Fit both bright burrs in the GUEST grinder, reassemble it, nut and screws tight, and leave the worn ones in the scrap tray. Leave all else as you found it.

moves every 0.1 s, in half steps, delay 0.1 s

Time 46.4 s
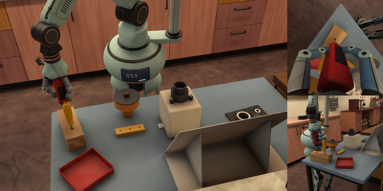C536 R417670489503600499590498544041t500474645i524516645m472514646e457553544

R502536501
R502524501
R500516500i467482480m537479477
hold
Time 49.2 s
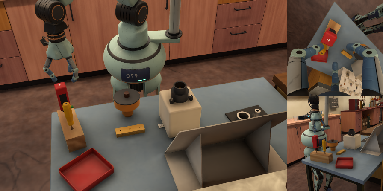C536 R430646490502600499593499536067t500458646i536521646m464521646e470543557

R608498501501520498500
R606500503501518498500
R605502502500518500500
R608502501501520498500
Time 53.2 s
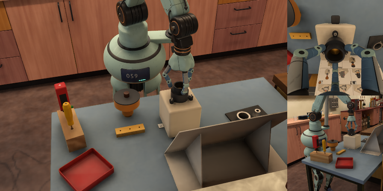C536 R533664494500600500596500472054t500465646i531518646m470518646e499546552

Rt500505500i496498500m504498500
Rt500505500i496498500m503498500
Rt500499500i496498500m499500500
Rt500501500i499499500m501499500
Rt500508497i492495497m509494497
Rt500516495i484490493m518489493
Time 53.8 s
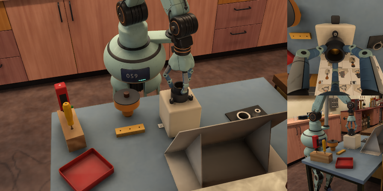C536 R533664494500600500596500472047t500469646i526515646m473516646e499546552

Rt500519493i479488490m523487490
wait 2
R500486500i480488491m521486491
R500470500
R500460500
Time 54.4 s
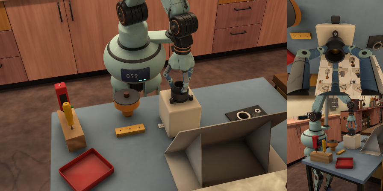C536 R533662494500600500596500472045t500469646i526515646m473516646e499545553

R500458500
R503456502
R510458507
R530472527
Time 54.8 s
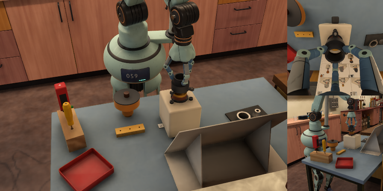C536 R534653494500600500596500472045t500469646i526515646m473516646e497542558

R552488547
R568510559
R575524567
R575534567501500498500
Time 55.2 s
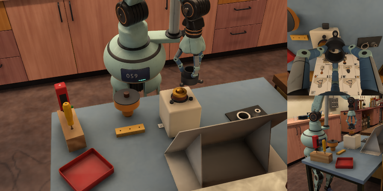C536 R547654507499600499596501472045t500469646i526515646m473516646e500542561

R574540565
R569552562
R562566554
R547582541
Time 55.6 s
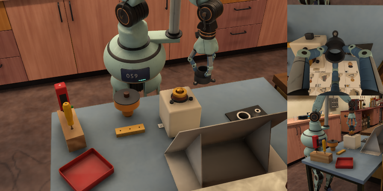C536 R562666521499600500596501472045t500469646i526515646m473516646e510545559

R530594527
R517602514
R506604505
R499598502
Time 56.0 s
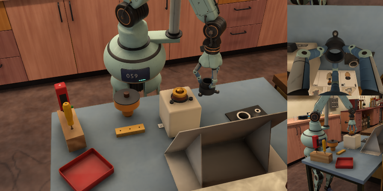C536 R567688525499600500596501472045t500469646i526515646m473516646e523554551

R497582500
R499556502
R500532500
R500512500
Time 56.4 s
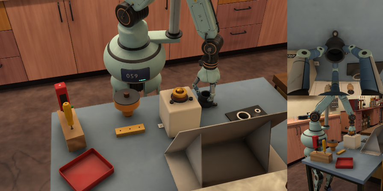C536 R567701525500600500596500472045t500469646i526515646m473516646e529562545

Rm520485490
R500500500
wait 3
Rt500509497i490494496m511493496
Rt500501500i499500500m501500500
Rt500498500i502501500m498501500
Rt500496500i503502500m497502500
Rt500490500i509505500m492504500
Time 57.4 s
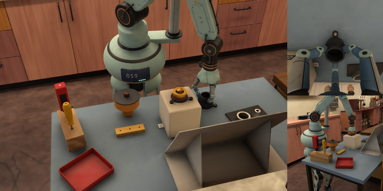C536 R567702525500600500596500472050t500467647i528516646m471517646e529562545

Rt500490500i509505500m491504500
Rt500493500m494503500
Rt500498500i503501500
hold
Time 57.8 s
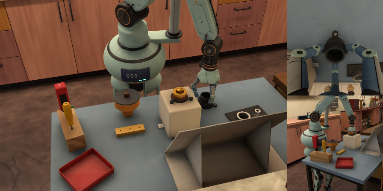C536 R567702525500600500596500472068t500458646i536521646m464521646e529562545

hold
R500482500t500499500i501501500
R498460499
R495434496
R490416490m499500500
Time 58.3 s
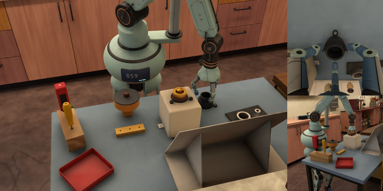C536 R567696524500600500596500472069t500457646i537521646m464521646e525557549

R475410480
R462414468
R450422457
R443432449
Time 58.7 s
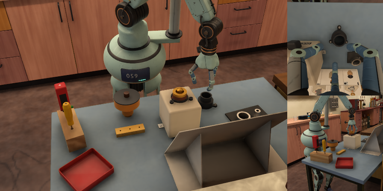C536 R560676519500600500596500472069t500457646i537522646m463521646e512548555

R438444443
R433448439
R433452439
R433456439
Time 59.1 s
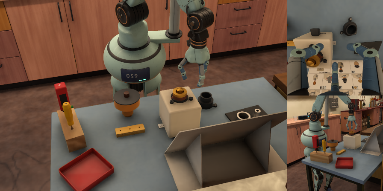C536 R546663506501600500596499472069t500457646i537522646m463521646e502544557

R439470444
R448486453
R465510470
R485524487
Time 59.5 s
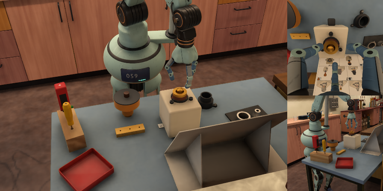C536 R534658495501600500596500472069t500457646i537522646m463521646e498544555

R498520496
R500508500
hold
hold
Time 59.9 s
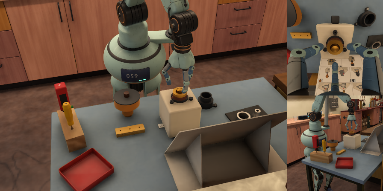C536 R533662494500600500596500472069t500457646i537522646m463521646e499545553

hold
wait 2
R500518500
R500536500
R500540500
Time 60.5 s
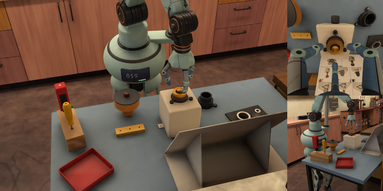C536 R533664494500600500596500472069t500457646i537522646m463521646e500546551

R500534500
R500520500
hold
hold
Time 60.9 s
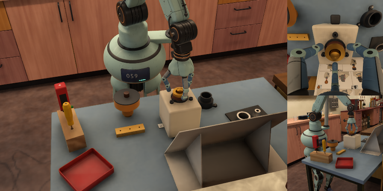C536 R533670494500600500596500472069t500457646i537522646m463521646e501548549

hold
Rt500505500i496498500m504498500
hold
Rt500505500m504498500
Rt500505500i497498500m504498500
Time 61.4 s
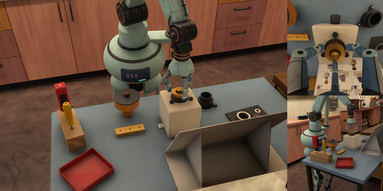C536 R533670494500600500596500472062t500462647i534520646m466519646e501548549

Rt500505500i497498500m504498500
Rt500505500i497498500m504498500
Rt500505500i497498500m504498500
Rt500500501i497498500m500500501
Rt500499500i497498501m499500500
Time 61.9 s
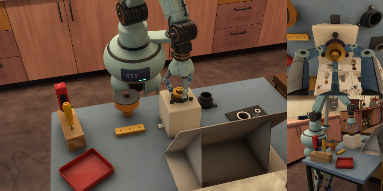C536 R533670494500600500596500472054t500466647i530517646m469518647e501548549

Rt500503499i499499500m503498499
Rt500507498i495497499m508495498
Rt500511497i490494496m512493496
Ri488493496m513492496
Rt500510497
Rm512493496
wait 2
R500486500
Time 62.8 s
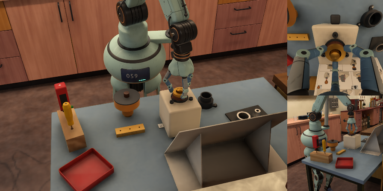C536 R533670494500600500596500472050t500468646i529517646m471517646e501548549

R500472500
R500464500
R498462499
R490462493
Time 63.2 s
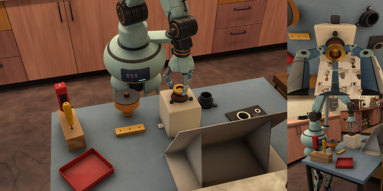C536 R533664494500600500596500472050t500468646i529517646m471517646e499545553

R480466483
R460488464
R439512448
R428528439
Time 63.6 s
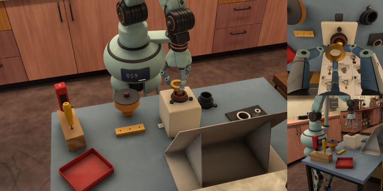C536 R526660488500600500596500472050t500468646i529517646m471517646e496546551

R427534437
R427538437
R428544439
R432554444499502502500
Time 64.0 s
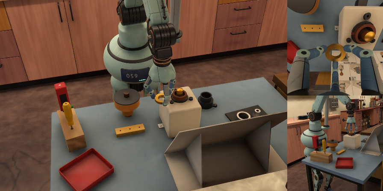C536 R511667474500600500596500472050t500468646i529517646m471517646e493553539

R440566450
R455580460
R467590471
R480596483
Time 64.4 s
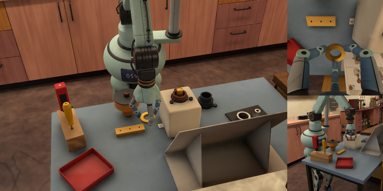C536 R499683464500600501596500471050t500468646i529517646m471517646e490564526

R490600493
R498592499
R500578500i488495496
R500554500
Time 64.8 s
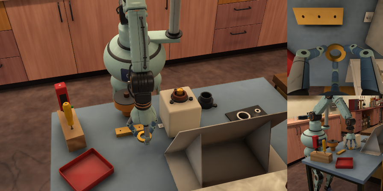C536 R497704462500600500596500472050t500468646i529517646m471517646e490576517

R500530500
R502512501
hold
R500500500
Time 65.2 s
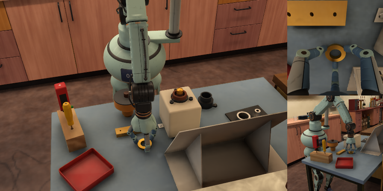C536 R497710462500600500596500471050t500468646i529517646m470517646e491578515

hold
Rt500507498i492496497m510495497
Rt500502499i497498499m503498499
Rt500499500i501501500m499500500
Rt500497500i502502500m497501500
Rt500495500i504503500m496502500
Rt500489500i509505500m492505500
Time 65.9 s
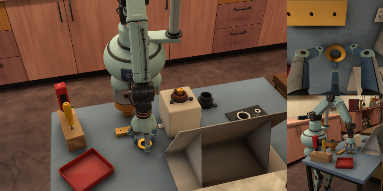C536 R497710462500600500596500471056t500465647i531519646m468519647e491578515

Rt500492500i506503500m494503500
Rm497502500
hold
hold
R500482500
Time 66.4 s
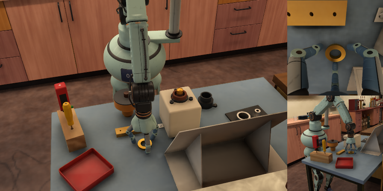C536 R497710462500600500596500471070t500457646i537522646m463522647e491578515

R500460500
R500432500
R500410503
R505398506
